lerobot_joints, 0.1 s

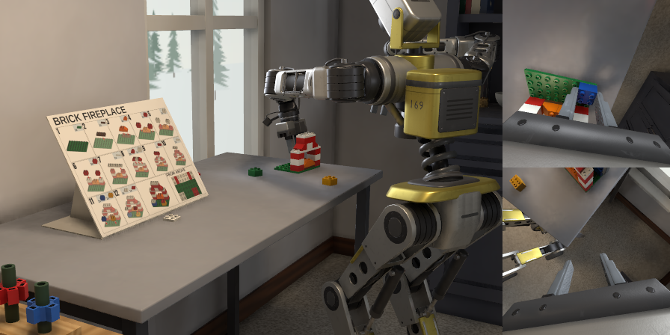R joints 115 60 -107 117 -71 77 -26, 391 -196 182, 3 23 -97, 99 -16 0, 50. L joints 85 4 -103 45 -72 84 60, 525 37 28, -23 -9 -97, 36 -93 0, 30. Torso joints 309. Base. Camera -1263 1273 479, 84 -50 -22, -51 -86 0
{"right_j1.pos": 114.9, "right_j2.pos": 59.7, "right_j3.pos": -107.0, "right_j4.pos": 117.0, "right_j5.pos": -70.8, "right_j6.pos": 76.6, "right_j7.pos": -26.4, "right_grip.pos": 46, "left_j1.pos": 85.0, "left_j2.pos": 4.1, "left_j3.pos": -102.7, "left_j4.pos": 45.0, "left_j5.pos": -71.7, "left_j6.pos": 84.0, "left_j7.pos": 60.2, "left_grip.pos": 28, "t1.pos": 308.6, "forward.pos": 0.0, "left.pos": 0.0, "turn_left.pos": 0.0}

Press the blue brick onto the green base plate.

{"right_j1.pos": 114.9, "right_j2.pos": 59.7, "right_j3.pos": -107.0, "right_j4.pos": 117.0, "right_j5.pos": -70.8, "right_j6.pos": 76.6, "right_j7.pos": -26.4, "right_grip.pos": 46, "left_j1.pos": 84.9, "left_j2.pos": 4.1, "left_j3.pos": -102.8, "left_j4.pos": 44.9, "left_j5.pos": -71.7, "left_j6.pos": 84.0, "left_j7.pos": 60.1, "left_grip.pos": 46, "t1.pos": 308.7, "forward.pos": -0.1, "left.pos": 0.0, "turn_left.pos": 0.0}
